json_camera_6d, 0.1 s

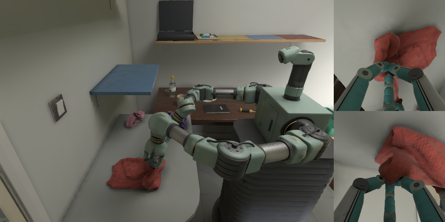R -52 157 1007, -64 75 19, -4 21 -98, 0, tips 0 -9 147, 3 8 145, -5 4 148. L -61 233 858, -16 80 58, -95 5 -32, 0, tips 0 5 147, 6 -2 148, -10 -7 148. Base. Camera 1543, -2 -88 -48
{"right": {"position": [-0.052, 0.157, 1.007], "rotation": [0.771, 0.628, 0.104, -0.042, 0.213, -0.976], "gripper": 0.000, "thumb": [0.000, -0.009, 0.147], "index": [0.003, 0.008, 0.145], "middle": [-0.005, 0.004, 0.148]}, "left": {"position": [-0.061, 0.233, 0.858], "rotation": [0.279, 0.600, -0.750, -0.948, 0.046, -0.316], "gripper": 0.000, "thumb": [0.000, 0.005, 0.147], "index": [0.006, -0.002, 0.148], "middle": [-0.010, -0.007, 0.148]}, "base": [0.000, 0.000, 0.000]}

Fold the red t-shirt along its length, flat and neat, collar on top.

{"right": {"position": [-0.060, 0.162, 1.010], "rotation": [0.777, 0.621, 0.101, -0.044, 0.213, -0.976], "gripper": 0.031, "thumb": [0.000, 0.017, 0.130], "index": [-0.021, -0.012, 0.123], "middle": [0.025, -0.014, 0.119]}, "left": {"position": [-0.070, 0.239, 0.861], "rotation": [0.280, 0.597, -0.752, -0.949, 0.054, -0.311], "gripper": 0.034, "thumb": [0.000, -0.020, 0.130], "index": [-0.025, 0.014, 0.120], "middle": [0.023, 0.014, 0.120]}, "base": [0.003, 0.000, 0.000]}
